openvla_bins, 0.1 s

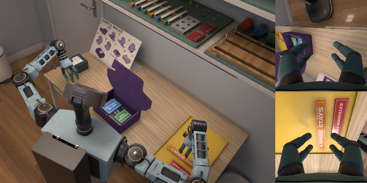R 272 320 1307, -9 68 73, -66 51 -55, 47, tips 19 -32 131, 19 32 131, -19 32 131, -19 -31 131. L -415 -85 1520, 29 87 41, -66 -13 74, 61, tips 19 39 131, 19 -38 131, -19 -38 131, -19 38 131. Base. Camera 2031, 8 -68 -73

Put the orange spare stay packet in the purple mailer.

127 138 139 128 128 128 109 128 128 128 128 128 128 128 128 128 128 128 128 128 128 128 128 128 128 139 128 128 128 128 128 128 128 128 128 128 128 128 128 128 128
